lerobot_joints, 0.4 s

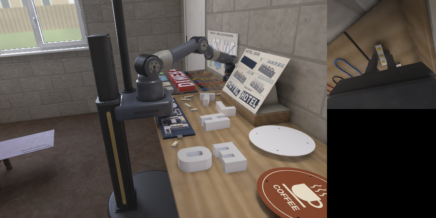R joints -28 85 24 0 71 43, 649 318 17, 0 0 -100, -25 -97 0, 26. Torso joints 565. Base. Camera 0 -1132 540, 10 92 -38, 99 -14 -7
{"j1.pos": -28.4, "j2.pos": 85.4, "j3.pos": 23.7, "j4.pos": 0.0, "j5.pos": 71.0, "j6.pos": 42.9, "grip.pos": 23, "t1.pos": 565.2, "forward.pos": 0.0, "left.pos": 0.0, "turn_left.pos": 0.0}

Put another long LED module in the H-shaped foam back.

{"j1.pos": -28.5, "j2.pos": 85.5, "j3.pos": 23.5, "j4.pos": -0.1, "j5.pos": 71.2, "j6.pos": 43.0, "grip.pos": 7, "t1.pos": 565.2, "forward.pos": 0.0, "left.pos": 0.0, "turn_left.pos": 0.0}
